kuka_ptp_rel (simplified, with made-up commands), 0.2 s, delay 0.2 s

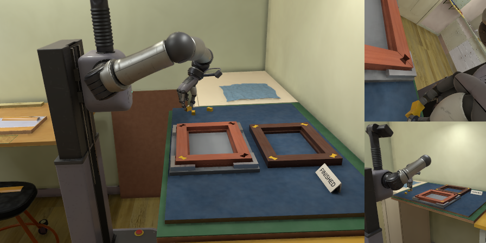R joints 116 16 68 102 -45 -101 -142, 344 -13 83, 0 0 -100, -80 -60 0, 10, tips 13 23 104, 13 53 105, 5 37 56, -8 32 49. Torso joints 759. Base. Camera 338 -1190 493, -1 93 -37, 100 0 -4

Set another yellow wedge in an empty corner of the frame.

PTP_REL {A1 0.97, A2 5.91, A3 -2.27, A4 5.37, A5 -3.46, A6 -0.19, A7 -2.59}
GRIP(0.0)
